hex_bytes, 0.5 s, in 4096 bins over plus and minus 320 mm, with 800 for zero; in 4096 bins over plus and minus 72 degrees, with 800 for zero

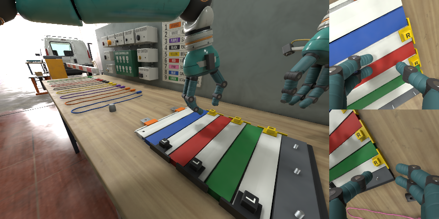R 315 92 273, -25 96 -8, 93 27 27, 37, tips 0 -28 146, 12 27 147, -12 26 147. L 118 122 309, 27 96 5, 92 -27 27, 37, tips 0 28 145, 12 -26 147, -12 -27 146. Base. Head 0 24. Camera 1056, 0 41 91, 100 0 0

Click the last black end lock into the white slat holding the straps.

800800800800800800B4E800800800800800800800800800800800800800800800B418008008008008008008008008006526E36D6800800
